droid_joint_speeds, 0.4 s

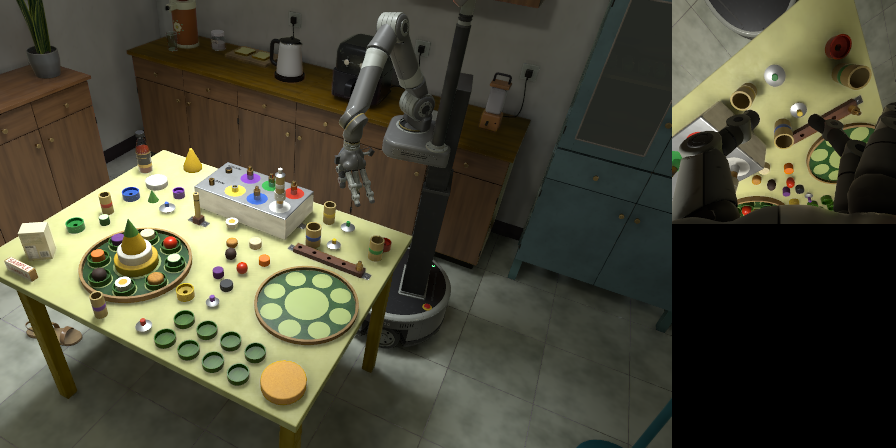R joints -43 25 29 114 -26 49 -66, 234 458 1063, -4 4 -100, -67 74 6, 67, tips 0 -46 176, 30 125 157, 0 44 178, -30 124 157. Torso joints 872. Base. Camera -55 2080 2133, 16 -78 -60, -96 -25 8

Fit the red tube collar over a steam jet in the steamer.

[-0.47, 0.19, -0.07, 0.11, -0.14, -0.35, 0.64, 0.55, 0.000, 0.000, 0.000, 0.000, 0.000, 0.000, 0.000, 0.000, 0.000, 0.000, 0.000, 0.000, 0.000, 0.000, 0.000, 0.000]
